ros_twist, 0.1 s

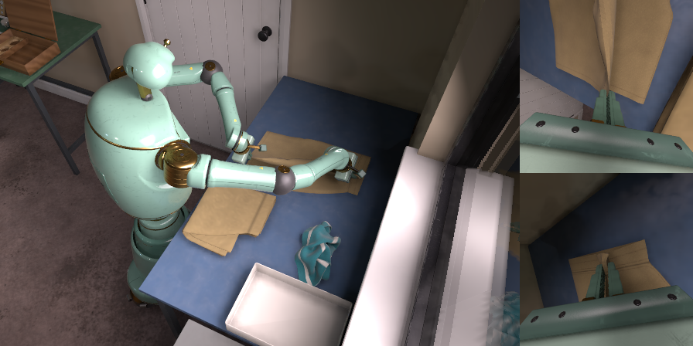R 727 -367 57, 58 -2 -82, -72 -49 -50, 8. L 400 -86 92, 38 26 -89, -74 -50 -46, 3. Base. Camera -141 -1058 1338, 33 54 -77, 85 -52 0

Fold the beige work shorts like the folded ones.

right_twist: {linear: {x: -0.003, y: -0.003, z: -0.036}, angular: {x: 0.00, y: 0.00, z: 0.00}}
right_gripper: {position: 0.004}
left_twist: {linear: {x: -0.037, y: -0.016, z: -0.087}, angular: {x: -0.02, y: -0.07, z: 0.02}}
left_gripper: {position: 0.005}
cmd_vel: {linear: {x: 0.000, y: 0.000}, angular: {z: 0.00}}
